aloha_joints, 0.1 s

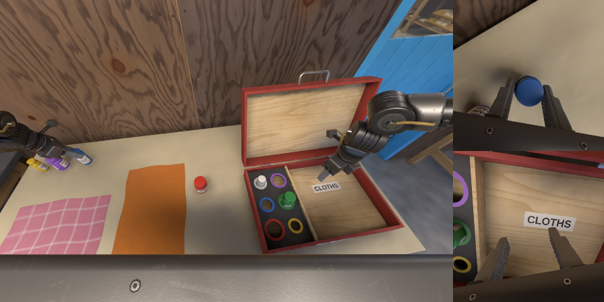R joints 102 55 -124 121 -66 -6 -57, 418 -370 127, 0 0 -100, 49 -87 0, 57. L joints 78 61 -109 44 -48 32 50, 549 655 71, 30 -22 -93, -58 -82 1, 37. Torso joints 789. Base. Head 0 54. Camera 123 0 675, 59 0 -81, 0 -100 0
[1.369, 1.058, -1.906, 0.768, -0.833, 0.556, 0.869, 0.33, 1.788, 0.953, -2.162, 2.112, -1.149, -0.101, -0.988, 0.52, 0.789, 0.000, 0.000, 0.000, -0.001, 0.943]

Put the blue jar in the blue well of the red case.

[1.374, 1.062, -1.905, 0.774, -0.837, 0.553, 0.869, 0.00, 1.789, 0.954, -2.162, 2.113, -1.149, -0.101, -0.988, 0.52, 0.789, 0.000, 0.000, 0.000, 0.000, 0.942]
